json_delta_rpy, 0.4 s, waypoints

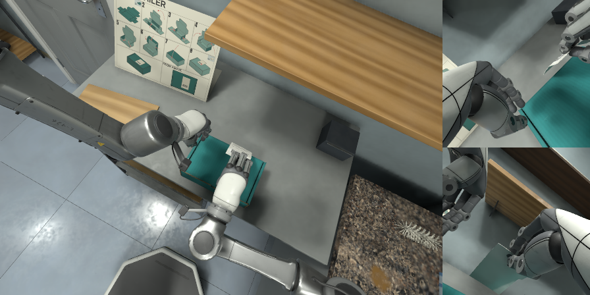R 627 -43 181, 87 1 -50, 50 0 87, 0, tips 18 47 133, 25 58 135, 6 58 135, -11 52 130. L 636 91 162, 8 -2 -100, -96 25 -8, 13, tips 16 -36 134, 25 -65 135, 6 -65 135, -12 -66 132. Base. Camera 390 -30 738, 41 7 -91, 43 -89 12

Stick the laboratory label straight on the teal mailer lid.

{"right": {"position": {"x": -9.6, "y": 11.1, "z": -19.3}, "thumb": {"thumb_x": -4.0, "thumb_y": 18.0, "thumb_z": -8.0}, "index": {"index_x": -3.2, "index_y": -13.5, "index_z": -6.7}, "middle": {"middle_x": -0.5, "middle_y": -9.7, "middle_z": -5.0}, "ring": {"ring_x": 0.0, "ring_y": -0.3, "ring_z": -0.2}}, "left": {"position": {"x": 0.0, "y": 0.3, "z": -0.1}, "rotation": {"roll": 0.1, "pitch": 0.0, "yaw": 0.0}, "grip": 0.13, "thumb": {"thumb_x": -0.3, "thumb_y": 0.3, "thumb_z": 0.5}, "index": {"index_x": -0.3, "index_y": -0.1, "index_z": 0.2}, "middle": {"middle_x": 0.0, "middle_y": 0.1, "middle_z": 0.0}}, "base": {"forward": -0.1, "left": 0.1, "turn_left": 0.0}}
